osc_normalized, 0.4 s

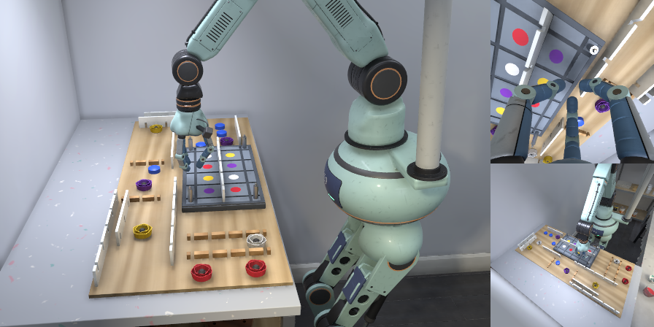R 465 35 105, 1 2 -100, 100 -2 1, 24, tips 0 -20 147, 17 10 146, -17 10 146. Base. Camera 448 1194 685, -9 -89 -45, -99 11 0

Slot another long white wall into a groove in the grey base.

[0.221, 0.493, -0.047, -0.036, 0.024, 0.008, 0.67, 0.000, 0.000, 0.000, 0.000, 0.000, 0.000, 0.000, 0.000, 0.000, 0.000, 0.000, 0.000]
